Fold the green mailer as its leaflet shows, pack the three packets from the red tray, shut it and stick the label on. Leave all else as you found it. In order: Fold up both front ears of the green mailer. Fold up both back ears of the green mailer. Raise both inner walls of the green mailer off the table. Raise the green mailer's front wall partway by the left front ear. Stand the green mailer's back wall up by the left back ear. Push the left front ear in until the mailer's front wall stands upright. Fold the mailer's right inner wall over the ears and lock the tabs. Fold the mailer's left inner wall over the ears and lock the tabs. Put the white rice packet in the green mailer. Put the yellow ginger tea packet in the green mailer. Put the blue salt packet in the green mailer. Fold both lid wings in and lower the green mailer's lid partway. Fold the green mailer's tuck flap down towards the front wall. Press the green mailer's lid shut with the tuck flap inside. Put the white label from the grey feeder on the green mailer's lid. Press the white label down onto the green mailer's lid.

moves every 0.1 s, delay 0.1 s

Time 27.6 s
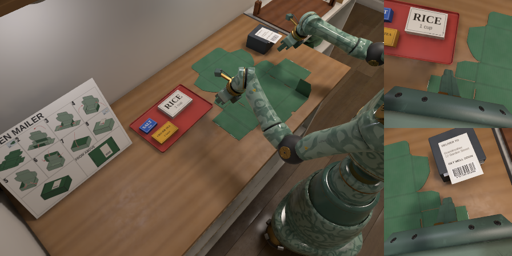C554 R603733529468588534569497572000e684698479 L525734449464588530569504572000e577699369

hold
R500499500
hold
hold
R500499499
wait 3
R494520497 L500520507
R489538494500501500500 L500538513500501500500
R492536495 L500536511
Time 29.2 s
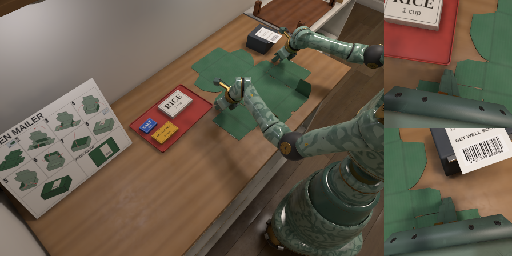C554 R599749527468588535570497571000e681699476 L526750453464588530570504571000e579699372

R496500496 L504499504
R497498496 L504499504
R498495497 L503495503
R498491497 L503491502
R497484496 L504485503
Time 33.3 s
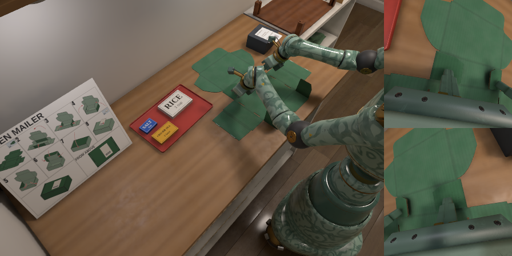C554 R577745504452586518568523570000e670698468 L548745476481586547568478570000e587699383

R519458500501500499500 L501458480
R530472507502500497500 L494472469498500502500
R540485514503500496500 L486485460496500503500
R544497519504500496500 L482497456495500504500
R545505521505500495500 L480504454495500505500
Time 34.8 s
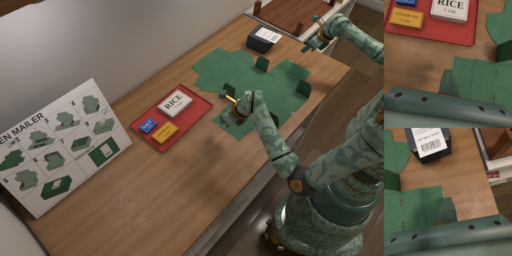C554 R630733526468588535570497572000e709705475 L528734422465588531570503571000e580704344

hold
hold
R500520499 L499520500
R501539497 L499538499
R501537497 L500537499500501500500
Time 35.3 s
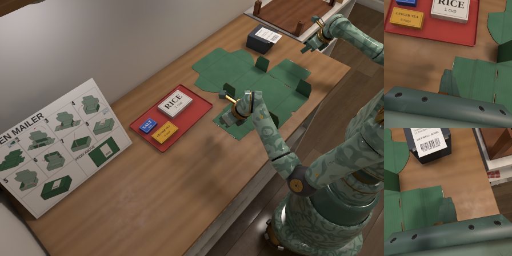C554 R630739526468588534570497571000e710706473 L528740422465589530570504572000e582705343

R501525498501501500500 L501526500
R500515499 L501515500
R500508499 L502508500
R498504498 L503504502
R497501496 L504501503
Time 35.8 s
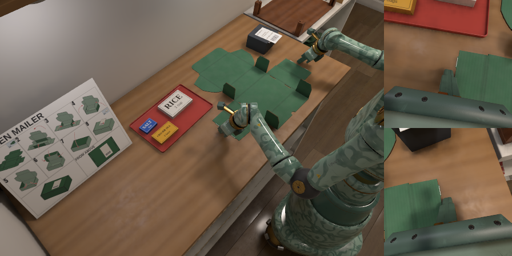C554 R630749525469588535571497571000e710707471 L528750422465589530570504571000e583705343

R497499496 L504500504
R497499496 L504499504
R498496497 L504496504
R498491498 L502491502
R497485497e499498504 L503485503501500500500
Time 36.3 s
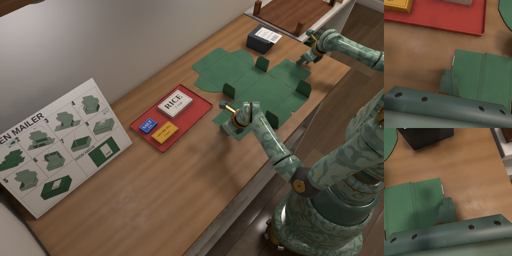C554 R629749523469588536571496571000e709707470 L530750423465589530570504571000e584706344

R495480495 L504480504
R492478492 L507478507
R490478490499499501500 L510478510
R488481488 L512480512
R489486489 L510486511
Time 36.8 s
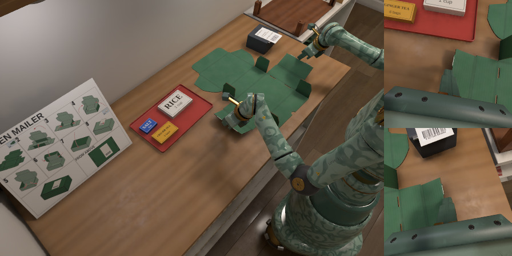C554 R627739521469588536571496571000e707707471 L532739425464588530570505571000e584706346

R504500504498500502500 L496500496502500498500
R518515519496500504500 L481515482504500496500
R517529517495500505500 L483529483505500495500
R507535507496500505500 L493535492505500496500
R499524499496500505500 L501524500505500496500
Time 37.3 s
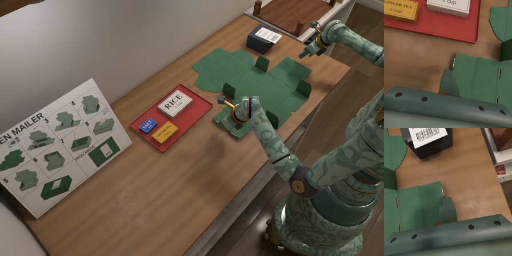C554 R630742524466588531571502571000e711706473 L528743423468589534570498571000e583705343

R495507494495500505500 L506507505505500496500
R493492492496500504500 L508492507504500496500
R493483491497500503500 L509483508503501496500
R490479489 L511479511
R485480486499499501500 L514480514501500499500
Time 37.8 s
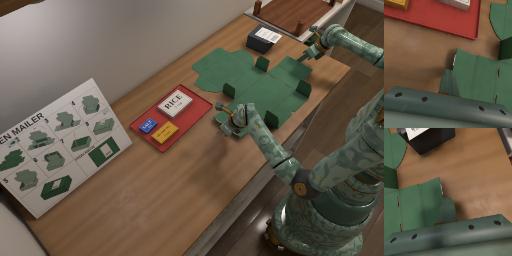C554 R628745522459588525570512570000e712706472 L530745424475588541570487571000e583705342

R481482481 L518483519
R478486478 L522487522
R476489477498500502500 L523489523502501498500
R480486481498500502500 L519486520
R481483481497500502500 L519483519502500498500
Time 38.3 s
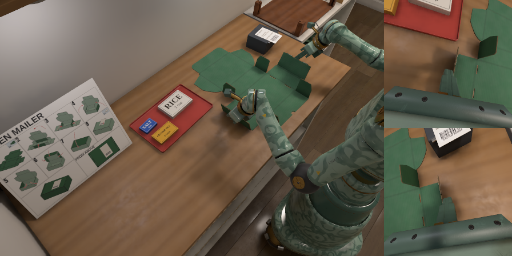C554 R619735514458587524570514570000e705707470 L539736433476588542570486570000e584707348

R481482481497500503500 L519481519503500497500
R479483479497500504500 L521483521504500496500
R477485476496499504500 L523485524504500496500
R474489474 L526489526
R473494473 L527494527
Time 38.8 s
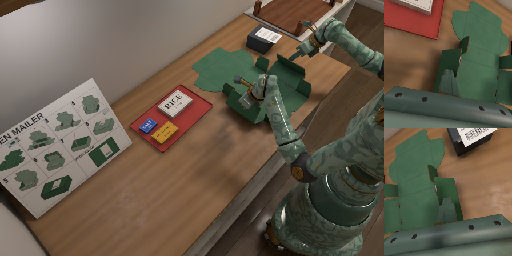C554 R609726503453586519569522569000e695708467 L550727444480586546568478570000e587707358

R474500473 L527501527
R476506475 L525507524
R480510479 L520509520
R485510484 L515509515
R492507491 L509506509
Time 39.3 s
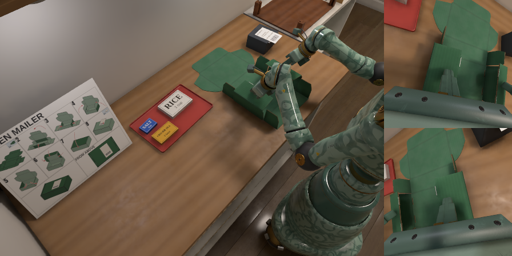C554 R595727489453586519568523569000e685708461 L563728457481586547568478570000e593708368

R497501496 L504501504500502500500
R500487499 L501483500498507503500
R500472500 L500466498495513506510
R500465500 L501464497494515507506
R500466500500500499515 L502472496494516507500
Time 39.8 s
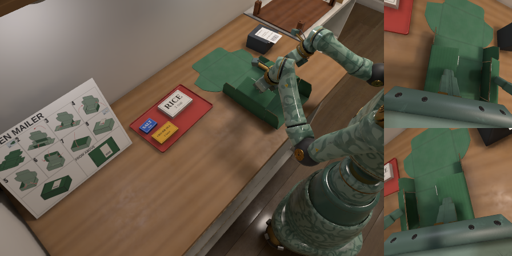C554 R593723487452586519568523569000e681707460 L566722460481587546576483563009e592707372

R497479499500500492500 L502483493494516506500
R493492498500499486521 L502491490493516506509
R491498498500499483500 L502496489493516507500
R492501497500499483529 L503497489494516507509
R491508495500499486500 L503497489494516506500
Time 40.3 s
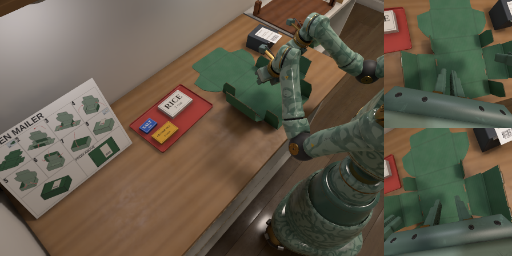C554 R590714486468593518570511570033e666700457 L567714455483590541593500538011e587704374

R490516492500499489531 L503498489494516506507
R489525491500500493500e495494506 L504499489494516507500
R490532490501500498516 L504500489493516507512
R493539492 L505502488493516507500
R495544494 L506503488494515507515
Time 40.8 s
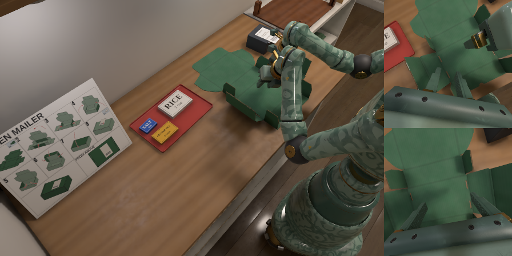C554 R584724482485597518571498571107e659695458 L569713450483592536599515507035e583703371

R497547497 L506506487494515506500
R499545499 L506507487493515506514
R501532500 L507507487493516506500
R501516500 L507506487494516507515
R500507500 L507506486494516507500
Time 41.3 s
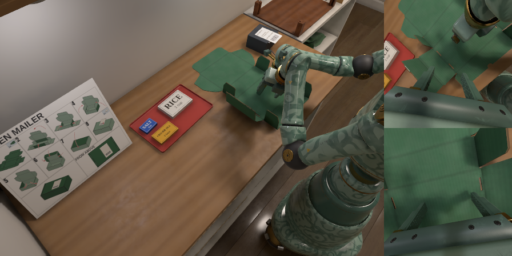C554 R583747481485597518570498571106e663697460 L572716443481594530593526476064e580703365

R500505500 L506506486494515506515
R500504500 L506507487494516506500
R501505500 L506507488494516507514
R501506500 L506507488494515507500
L505506489494513505500e500501492
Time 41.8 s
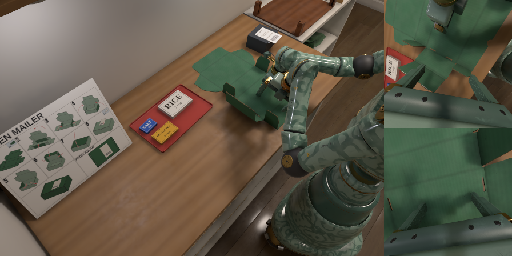C554 R583749481483597518570499571106e663697460 L575719435477594526577534446108e578702359

R501506500 L502504493496509503500
L501502497
hold
L499500501500500500500
hold
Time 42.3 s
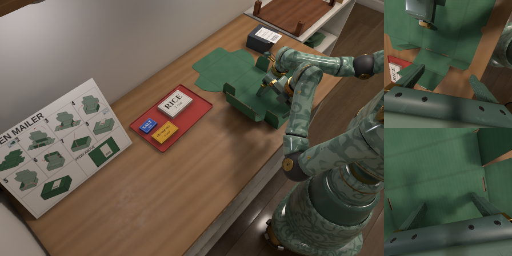C554 R583749481483597518570499571106e663697460 L577721432476594524567534434108e578703356

hold
L500500500
hold
L500509500
L501524500
L502535500
